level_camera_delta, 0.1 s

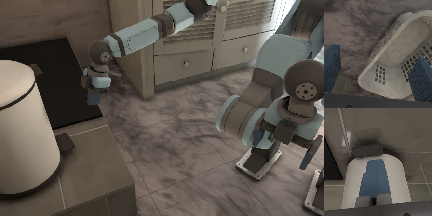R -240 564 761, -24 95 -20, 64 0 -77, 0. L 259 437 413, 0 100 0, 76 0 -64, 94. Camera 761, 0 62 79, 100 0 0

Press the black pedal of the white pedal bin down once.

R460514500497502504501 L496500495500500500500
